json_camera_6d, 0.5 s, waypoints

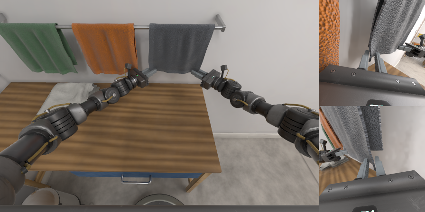R 192 -189 790, -74 -53 42, 67 -58 46, 19. L -36 -197 794, 75 -53 41, 67 59 -45, 18. Base. Head 0 52. Camera 1520, 0 -61 -79
{"right": {"position": [0.192, -0.189, 0.790], "rotation": [0.002, -0.618, -0.786, 0.675, -0.580, 0.457], "gripper": 0.019}, "left": {"position": [-0.036, -0.197, 0.794], "rotation": [0.003, -0.608, -0.794, 0.666, 0.593, -0.453], "gripper": 0.018}, "base": [0.000, 0.000, 0.000], "head": [0.001, 0.909]}

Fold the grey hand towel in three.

{"right": {"position": [0.192, -0.189, 0.791], "rotation": [0.000, -0.612, -0.791, 0.670, -0.587, 0.454], "gripper": 0.007}, "left": {"position": [-0.036, -0.197, 0.794], "rotation": [0.003, -0.615, -0.789, 0.666, 0.589, -0.457], "gripper": 0.007}, "base": [0.001, 0.000, 0.000], "head": [0.001, 0.909]}
